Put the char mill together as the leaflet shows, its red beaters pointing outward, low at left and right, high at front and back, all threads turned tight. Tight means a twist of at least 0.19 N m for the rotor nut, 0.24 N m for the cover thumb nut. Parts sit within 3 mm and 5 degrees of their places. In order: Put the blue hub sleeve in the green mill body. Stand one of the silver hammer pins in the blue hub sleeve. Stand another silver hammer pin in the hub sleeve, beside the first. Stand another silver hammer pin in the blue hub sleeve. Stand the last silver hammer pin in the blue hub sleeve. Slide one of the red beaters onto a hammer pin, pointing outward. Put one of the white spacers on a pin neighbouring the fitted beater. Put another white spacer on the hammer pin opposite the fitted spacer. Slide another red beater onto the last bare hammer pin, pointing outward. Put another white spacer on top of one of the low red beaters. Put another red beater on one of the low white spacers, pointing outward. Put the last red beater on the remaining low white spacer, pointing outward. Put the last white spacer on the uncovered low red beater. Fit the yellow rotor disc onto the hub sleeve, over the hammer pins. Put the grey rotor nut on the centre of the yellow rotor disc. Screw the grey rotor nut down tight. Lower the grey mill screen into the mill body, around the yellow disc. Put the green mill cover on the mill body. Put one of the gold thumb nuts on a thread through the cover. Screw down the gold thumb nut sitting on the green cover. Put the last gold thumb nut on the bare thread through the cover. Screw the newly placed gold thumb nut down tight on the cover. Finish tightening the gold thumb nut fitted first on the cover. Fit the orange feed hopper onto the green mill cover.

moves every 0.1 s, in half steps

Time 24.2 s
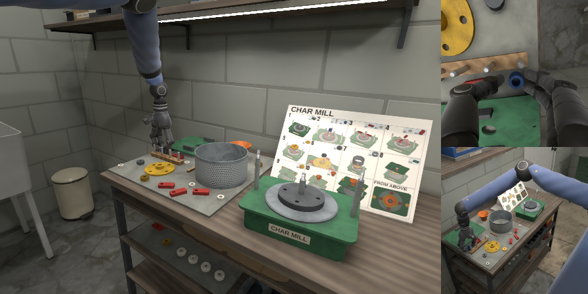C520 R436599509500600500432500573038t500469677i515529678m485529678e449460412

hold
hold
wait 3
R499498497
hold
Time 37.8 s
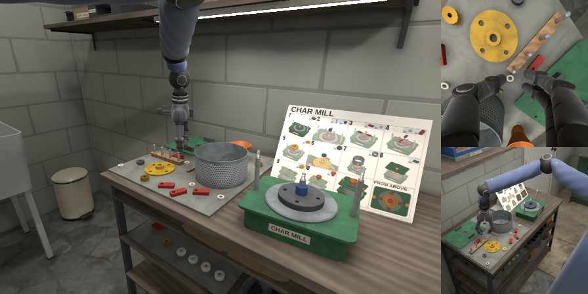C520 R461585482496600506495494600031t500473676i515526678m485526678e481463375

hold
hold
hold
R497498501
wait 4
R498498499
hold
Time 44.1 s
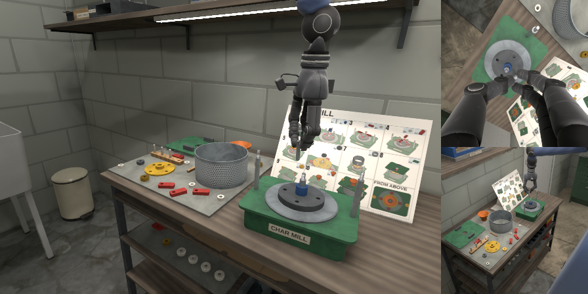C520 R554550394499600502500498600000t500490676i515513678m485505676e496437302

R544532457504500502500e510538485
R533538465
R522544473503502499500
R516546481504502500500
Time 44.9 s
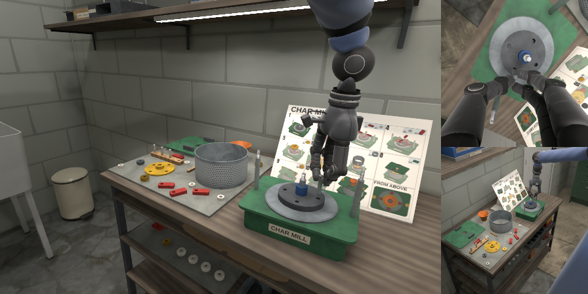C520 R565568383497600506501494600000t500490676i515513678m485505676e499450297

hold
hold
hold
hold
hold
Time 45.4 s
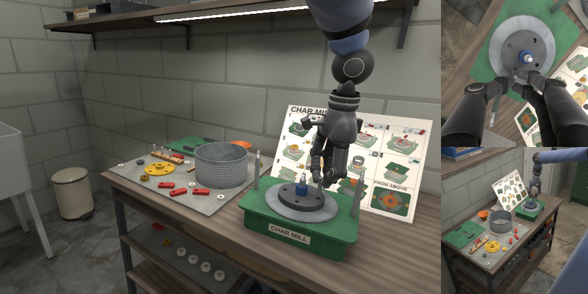C520 R565569383497600506501494600000t500490676i515513678m485505676e499450297

Rt500506498i500489495m500498499
hold
hold
hold
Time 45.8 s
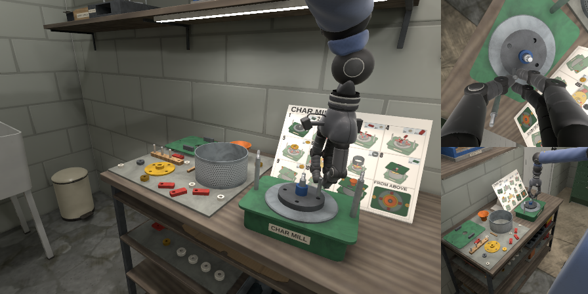C520 R565569383497600506501494600000t500490676i515512678m485504676e499450297

hold
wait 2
R498500504499500502500
R499504506498500504500
R497508505
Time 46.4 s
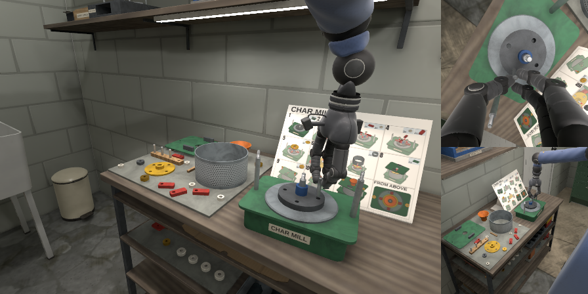C520 R565570384496600505501495600000t500490676i515512678m485504676e499451299

R499510502
R498512499
R496516498e503512513
R496518498
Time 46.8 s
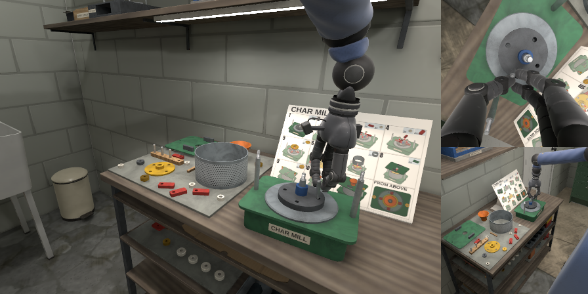C520 R565573384495600505501495600000t500492675i515507675m485505676e500452300

R497508501t500507497i500498500m500497499
R496500500
hold
Ri500498500
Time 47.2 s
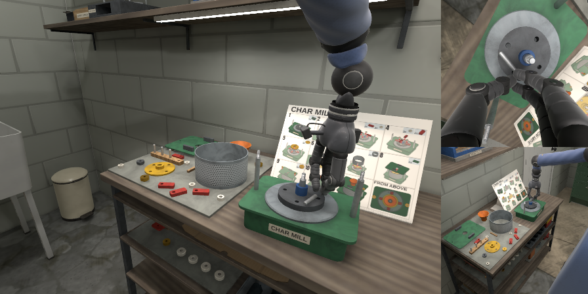C520 R565575384495600505501495600000t500493675i515506676m485505676e500453300

Rt500506497m500496499
hold
Rt500501500i500503502m500502501
Rt500479508i500518507m500514505
Rt500448510i500548509m500543509
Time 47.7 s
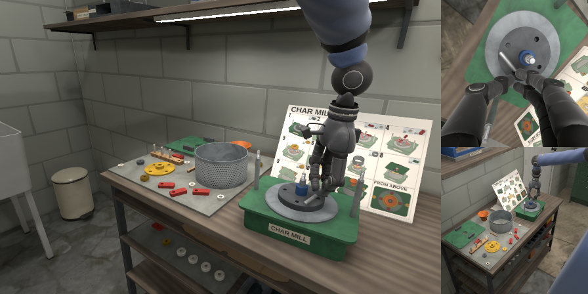C520 R565575384495600505501495600010t500482680i515516681m485513680e500453300

Rt500428503i500575501m500567505
Rt500443497i500554499m500559500
Rt500467494i500529496
Rt500482494i500518494m500525493
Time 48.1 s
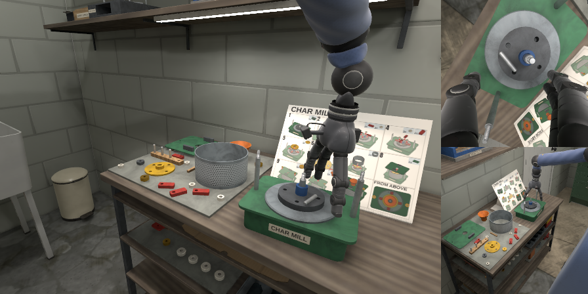C520 R565575384495600505501495600140t500416680i515579682m485577683e500453300

Rt500489495
Rt500495497i500508496m500509496
Rt500507499i500494499m500494499
R496494500t500512500i500488500m500489500
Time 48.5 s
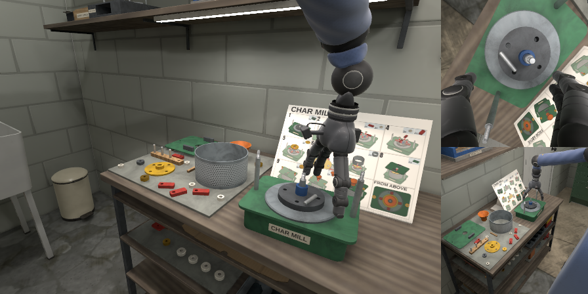C520 R565575384495600505501495600148t500414677i515584678m485584679e500453300

R496492500t500512500i500488500m500489500
R496490500500498500500t500509499i500489499m500490499
R496490500500496500500t500507499i500489499m500490499
R496488498500494500500t500505500i500489500m500490500
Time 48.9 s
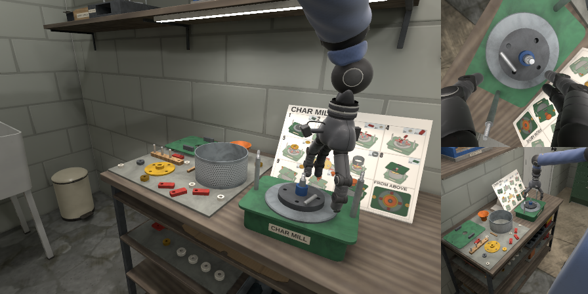C520 R564574384495600505499495600121t500426677i515568678m485570678e500452300

R495486497501492498500t500506500i500487500m500489500
R494484499499490497500t500507500i500487500m500488500
R492484498499488497500t500509500i500488500m500489500
R492484498498486499500t500509500i500488500m500489500
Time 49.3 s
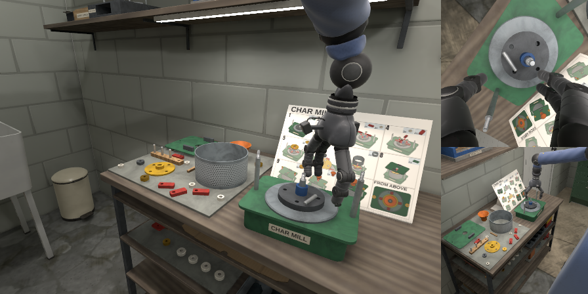C520 R564571383496600505491495599098t500434677i515554678m485557678e499450299

R491486496498484499500t500509500i500488495m500488500
R490484497499484497500t500509500i500488490m500488495
R491484496499482497500t500509500i500487483m500488489
R491482496499482497500t500509500i500488487m500487483
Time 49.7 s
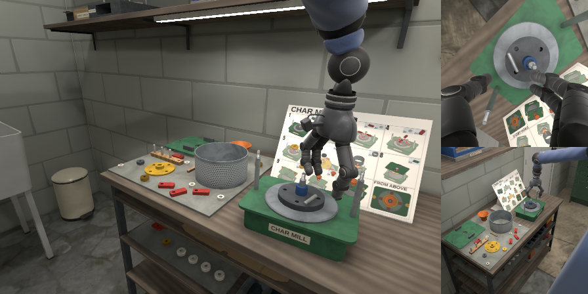C520 R563568382497600504478496597070t500445677i515536664m485540671e499448298

R490484497498482499500t500510497i500489493m500489487e502506505
R490486497496482498500t500512490i500490498m500490493e503512504
R492486498497482496500t500512486i500489500m500490498e502506505
R490486497499482497500t500512485i500494499m500489499
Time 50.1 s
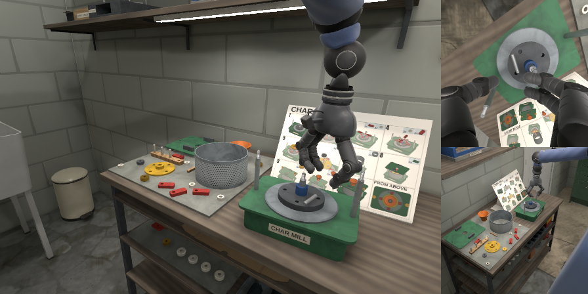C520 R561566382499600502464498593042t500461665i515524661m485527661e498447296

R490484497498484499500t500510491i500495500m500494500
R490484497498484499500t500508496m500495500
R490484497498482499500t500506499
R491484496498482499500t500505500
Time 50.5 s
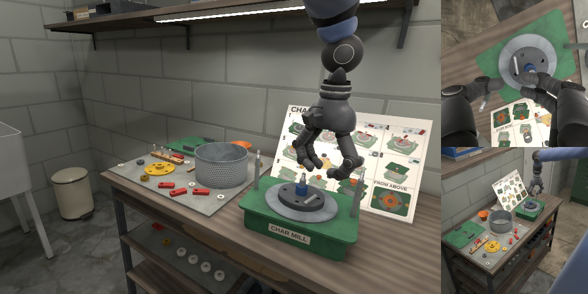C520 R560563381499600501452499588027t500471659i515521660m485521660e498445295

R491486496498482499500t500507500
R490488497498482499500t500503499i500499499m500499499
R490490497498482499500t500503499i500497499m500497499
R492492498499482497500t500501500i500500499m500499500
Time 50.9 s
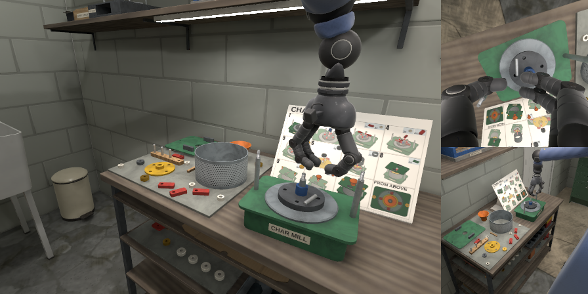C520 R559562380500600500441500580021t500476658i515519660m485519660e497443295

R493494496501482498500t500503499i500498499m500498499
R491498496500482500500t500502501i500502501m500502501
R491500496500482500500
R490502497500482500500
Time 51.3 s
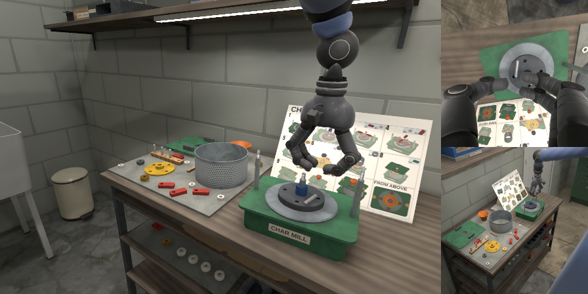C520 R558562379500600500430500571020t500478659i515520660m485520660e497442293

R491502496500482500500i500501500m500501500
R491504496500484500500e501500507
R491504496500484500500e501500507
R490502497500482500500e504512502
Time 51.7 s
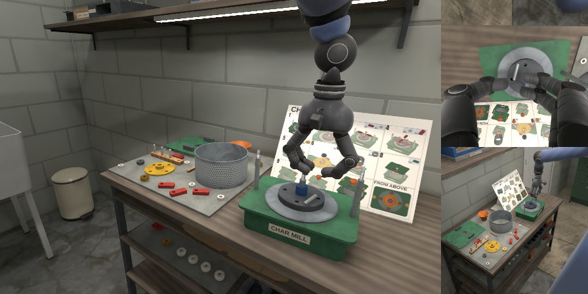C520 R556564378500600500421500562020t500478659i515521660m485521660e497441293

R490502497500482500500e505522498
R491504496500482500500e505522498
R491504496498482499500e504518500
R490502497498482499500e503508504
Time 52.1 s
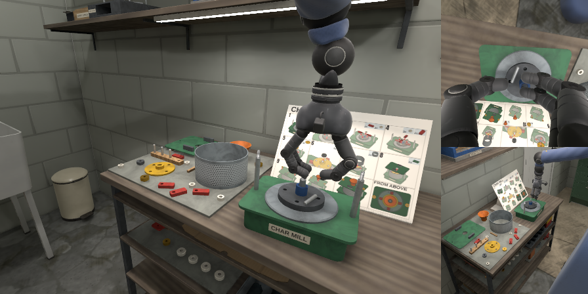C520 R555565377500600500413500550020t500478659i515521660m485521660e497444291

R490502497500482500500
R492502498500482500500
R493504496500484500500
R493504496500484500500
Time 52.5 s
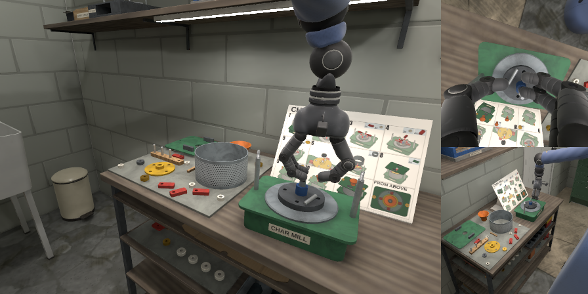C520 R554567377500600500408500538020t500478659i515521660m485521660e497444290

R493506496500486500500
R492508498500488500500e504518497
R492510498500490500500e506528496
R495512497500492500500e506530496
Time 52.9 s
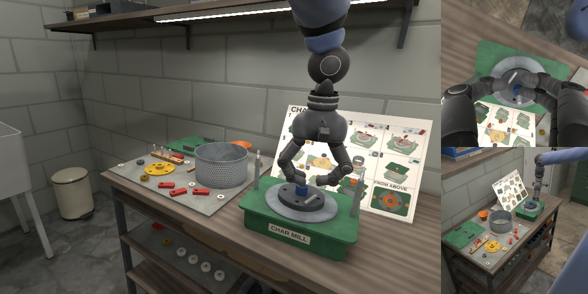C520 R553569376500600500405500530020t500478659i515521660m485521660e498446289

R496514498500494500500
R496516500
R495514502501498498500
R496514500
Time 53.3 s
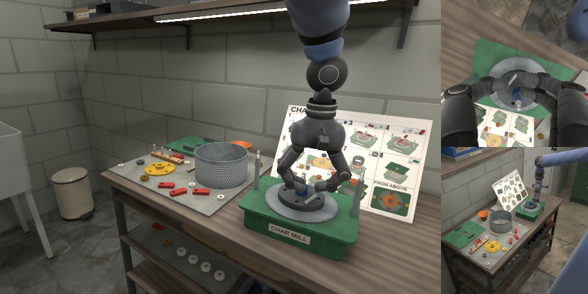C520 R553573376500600500404500527020t500478659i515521660m485521660e498449288

R496514498
R497512501
R497508501
R497504501
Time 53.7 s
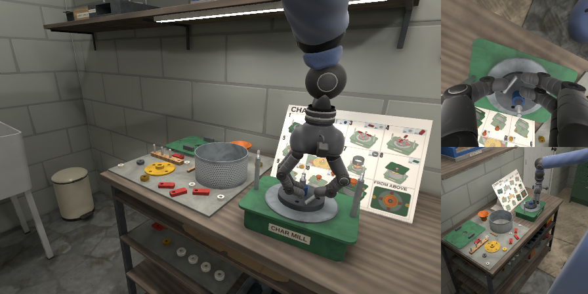C520 R553576376500600500404500527020t500478659i515521660m485521660e499451289

R497502501
R497500501
R496500500
R496498500
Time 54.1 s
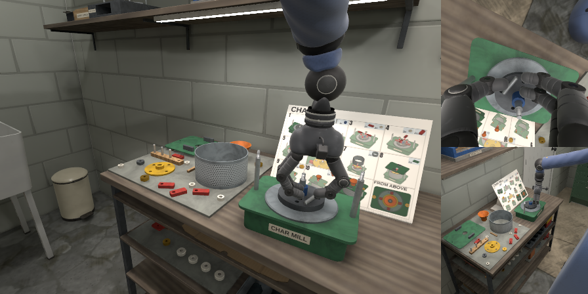C520 R553577376500600500404500527020t500478659i515521660m485521660e499451289

hold
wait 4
R498504499
R500512500499500502500
R500520500
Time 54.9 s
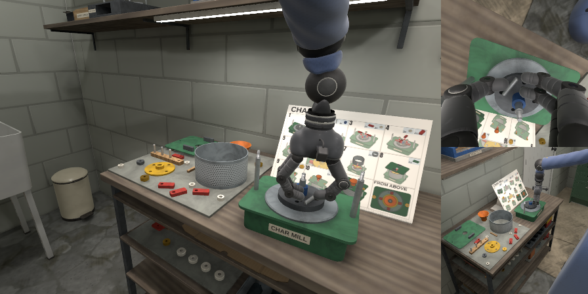C520 R553579376500600500404500527020t500478659i515521660m485521660e499452289

R497522501
R496518498
R497510501e504524504
R497504501
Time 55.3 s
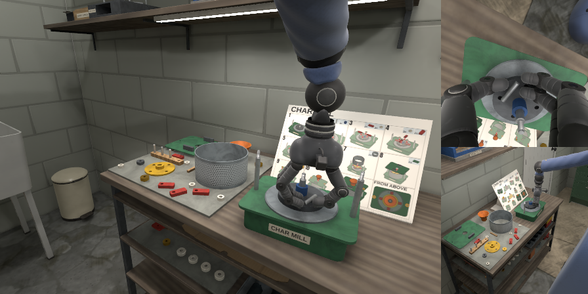C520 R553583376499600500404499527020t500478659i515521660m485521660e500456290

hold
hold
Rt500505500i500495500m500495500
hold
Ri500495500
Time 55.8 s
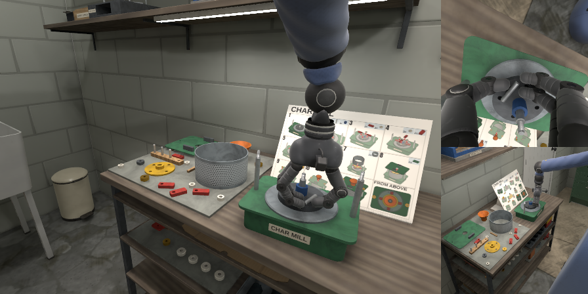C520 R553584376499600500404499527014t500481659i515518660m485518660e500456290

Rt500503500i500495500m500495500
Rt500503500i500495500m500495500
Rt500503500i500495500m500495500
Rt500504500i500495500m500495500
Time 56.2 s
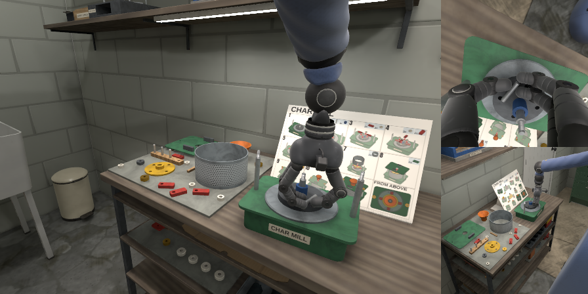C520 R553584376499600500404499528006t500484658i515512660m485512660e500456290

Rt500504500i500495500m500495500
Rt500504500i500496500m500495500
Rt500499500i500499500m500501500
Rt500500499i500500499m500500499
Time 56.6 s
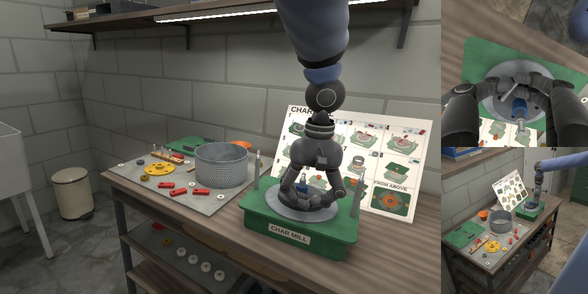C520 R553583376499600500404499527000t500486659i515507660m485509660e500456290

hold
Rt500502500i500499499m500498500
hold
R496496500
R496492500
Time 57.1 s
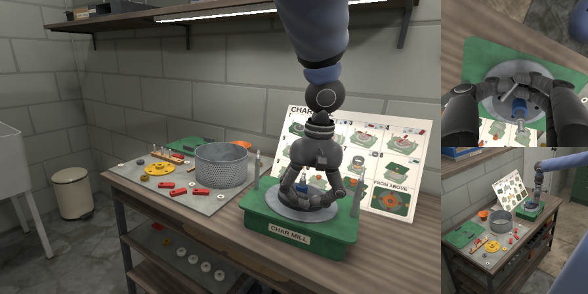C520 R553584376499600500404499527000t500487658i515507659m485509660e500456290

R496488498
R498480499
R497476501
R497478501
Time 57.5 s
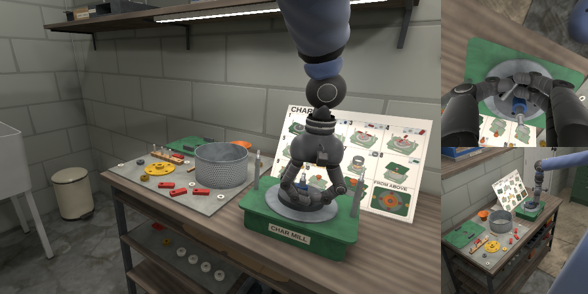C520 R553581376499600500404499527000t500487659i515507659m485509660e499455289

R497480501
R497480501
R497484501
hold
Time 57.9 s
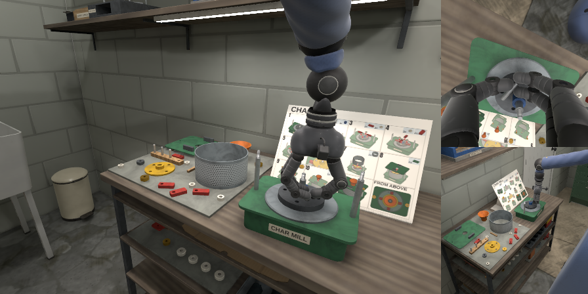C520 R553577376499600500404499527000t500487659i515507659m485509660e499454289

hold
hold
R496492500
R496484500
R494472504
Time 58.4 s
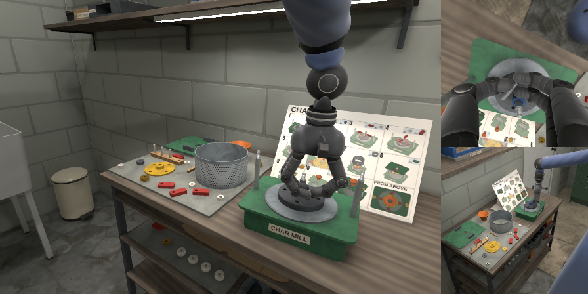C520 R553576376499600500404499527000t500487659i515507659m485509660e499453288

R490460506
R482452509
R475448514e496474509
R463444524e495472511
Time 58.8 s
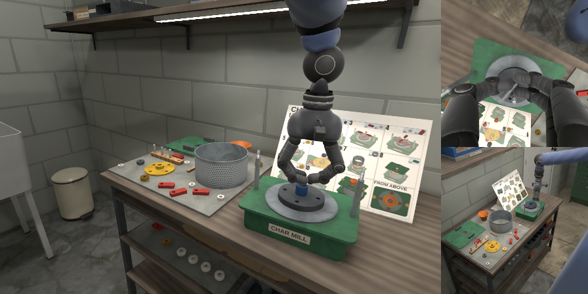C520 R550567378500600500404500527000t500487659i515507659m485509660e498448288

R452442534
R438446543
R429452549
R417464559500498500500
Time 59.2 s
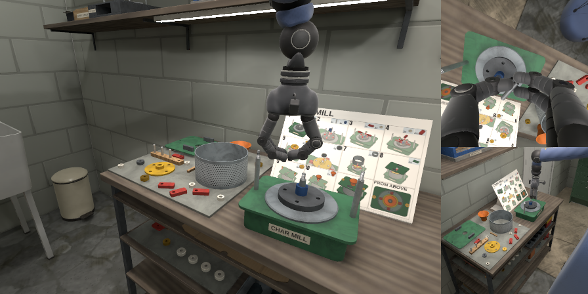C520 R538556387500600500404500527000t500487659i515507659m485509660e497443290

R408478564e501488538
R399492568e501488547
R395502571499498502500
R395510571
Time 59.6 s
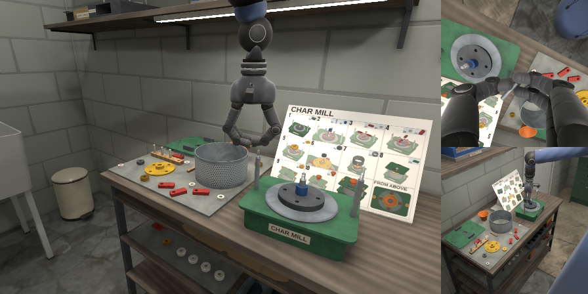C520 R517554401501600499404501526000t500487659i515507659m485509660e497440299

R397514572e504510560
R397518572e502508564
R396522569501498503500e501514570
R396528569e500518572
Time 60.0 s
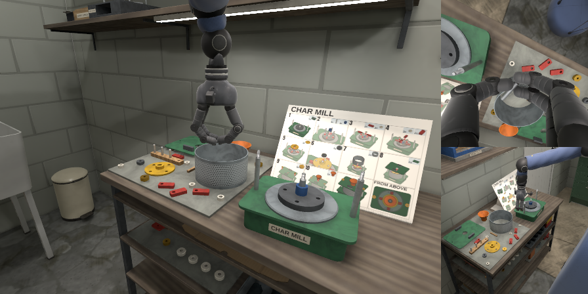C520 R495559416500600499403501525000t500487659i515507659m485509660e497441314

R399530568e498522575
R405538565e497524574
R412548559
R420558554502498501500
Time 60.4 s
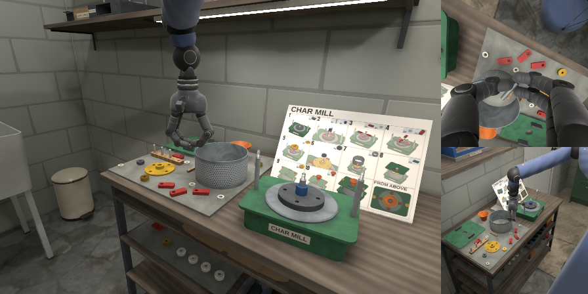C520 R474568430500600499403500525000t500487659i515507659m485509660e495445332

R429566549
R437572540e495548560
R447574534
R461570525
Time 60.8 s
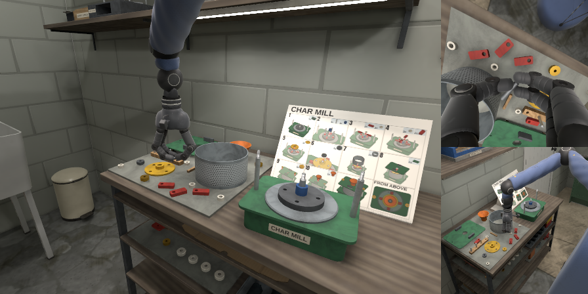C520 R461584440500600499403500524000t500487659i515507659m485509660e493455346

R471564517
R479554512
R485542508
R490526506e499520511
